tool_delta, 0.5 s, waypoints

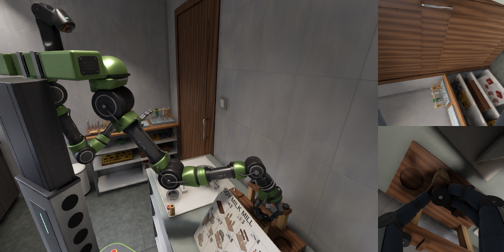R 322 631 570, 0 100 0, -93 0 38, 28, tips 0 -25 146, 12 19 147, -12 21 146. L -303 464 1257, 66 33 67, -26 94 -20, 126, tips 0 103 127, 12 -102 129, -12 -102 129. Base. Camera 805, 0 36 93, 100 1 0

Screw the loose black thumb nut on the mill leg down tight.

R501501502500500591476t500530487i500477491m500477491 L500500500500500500500t500500500i500500500m500500500 B500500500
